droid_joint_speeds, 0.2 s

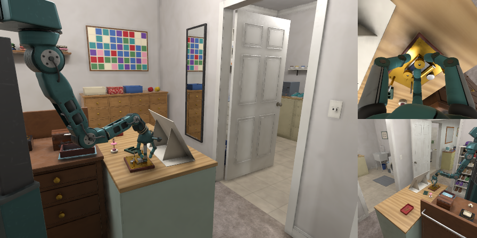R joints 14 14 91 -11 -66 -164, 509 -129 59, 0 0 -100, -87 50 0, 34, tips 0 -25 152, 22 13 152, -21 12 152. Torso joints 806. Base. Camera -422 -773 545, 88 41 -23, 43 -90 1

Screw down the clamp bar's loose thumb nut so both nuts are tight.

[0.00, 0.00, -0.01, 0.00, 0.00, 0.00, 0.81, 0.000, 0.020, 0.000, -0.013, -0.009, -0.001, 0.024, -0.013, -0.001, 0.000, 0.000, 0.000, 0.00]
